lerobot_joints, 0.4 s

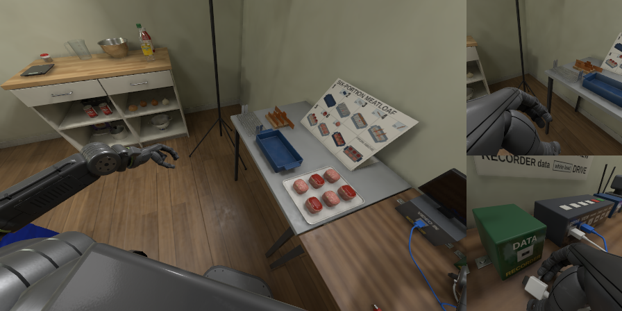R joints -13 26 39 91 -5 -67 100, 317 -660 20, 48 -19 -86, -46 -89 -6, 33, tips 12 17 104, 20 62 105, 6 62 105, -8 34 56, -18 33 50. L joints -47 67 37 129 75 -39 51, 409 310 205, 14 -64 -76, -97 -25 4, 27, tips 12 -19 105, 20 -59 105, 5 -59 105, -8 -34 55, -18 -33 50. Torso joints 770. Base. Camera 127 19 637, 63 16 -76, 25 -97 0
{"right_j1.pos": -13.0, "right_j2.pos": 25.9, "right_j3.pos": 38.8, "right_j4.pos": 91.2, "right_j5.pos": -5.4, "right_j6.pos": -67.1, "right_j7.pos": 100.2, "right_grip.pos": 41, "right_thumb_x.pos": 12.3, "right_thumb_y.pos": 16.6, "right_thumb_z.pos": 104.5, "right_index_x.pos": 19.8, "right_index_y.pos": 62.1, "right_index_z.pos": 105.3, "right_middle_x.pos": 5.5, "right_middle_y.pos": 62.0, "right_middle_z.pos": 105.2, "right_ring_x.pos": -8.2, "right_ring_y.pos": 33.8, "right_ring_z.pos": 55.6, "right_little_x.pos": -18.0, "right_little_y.pos": 32.8, "right_little_z.pos": 50.2, "left_j1.pos": -47.1, "left_j2.pos": 67.0, "left_j3.pos": 36.9, "left_j4.pos": 129.5, "left_j5.pos": 74.7, "left_j6.pos": -39.2, "left_j7.pos": 51.3, "left_grip.pos": 34, "left_thumb_x.pos": 12.2, "left_thumb_y.pos": -19.4, "left_thumb_z.pos": 104.5, "left_index_x.pos": 19.7, "left_index_y.pos": -58.8, "left_index_z.pos": 105.1, "left_middle_x.pos": 4.9, "left_middle_y.pos": -59.5, "left_middle_z.pos": 105.5, "left_ring_x.pos": -8.0, "left_ring_y.pos": -33.8, "left_ring_z.pos": 55.0, "left_little_x.pos": -18.1, "left_little_y.pos": -32.6, "left_little_z.pos": 50.2, "t1.pos": 769.9, "forward.pos": 0.0, "left.pos": 0.0, "turn_left.pos": 0.0}

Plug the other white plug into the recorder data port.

{"right_j1.pos": -12.9, "right_j2.pos": 25.7, "right_j3.pos": 38.6, "right_j4.pos": 90.7, "right_j5.pos": -5.7, "right_j6.pos": -66.5, "right_j7.pos": 100.4, "right_grip.pos": 40, "right_thumb_x.pos": 12.4, "right_thumb_y.pos": 18.0, "right_thumb_z.pos": 104.5, "right_index_x.pos": 19.8, "right_index_y.pos": 60.6, "right_index_z.pos": 105.3, "right_middle_x.pos": 5.5, "right_middle_y.pos": 60.6, "right_middle_z.pos": 105.2, "right_ring_x.pos": -8.2, "right_ring_y.pos": 33.8, "right_ring_z.pos": 56.0, "right_little_x.pos": -17.9, "right_little_y.pos": 32.9, "right_little_z.pos": 50.2, "left_j1.pos": -47.1, "left_j2.pos": 67.0, "left_j3.pos": 36.8, "left_j4.pos": 129.5, "left_j5.pos": 74.6, "left_j6.pos": -39.2, "left_j7.pos": 51.3, "left_grip.pos": 34, "left_thumb_x.pos": 12.4, "left_thumb_y.pos": -19.1, "left_thumb_z.pos": 104.5, "left_index_x.pos": 19.7, "left_index_y.pos": -58.9, "left_index_z.pos": 105.1, "left_middle_x.pos": 5.0, "left_middle_y.pos": -60.3, "left_middle_z.pos": 105.4, "left_ring_x.pos": -8.0, "left_ring_y.pos": -33.8, "left_ring_z.pos": 54.3, "left_little_x.pos": -17.9, "left_little_y.pos": -32.7, "left_little_z.pos": 50.1, "t1.pos": 769.9, "forward.pos": -0.1, "left.pos": 0.0, "turn_left.pos": 0.0}
